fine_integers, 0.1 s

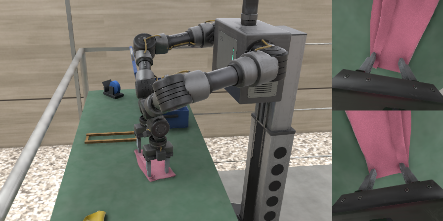R 463 -10 15, 2 0 -100, 99 17 2, 65. L 447 173 14, 1 0 -100, -99 -17 -1, 63. Base. Camera 615 1271 786, -16 -90 -41, -98 18 0
46334,-1021,1475,20220,23920,222,6544,44673,17284,1435,-23928,20191,-150,6271,0,0,0

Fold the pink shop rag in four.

45730,-1167,964,20197,23905,232,7538,44124,17317,821,-23922,20197,-166,7065,3,-1,2
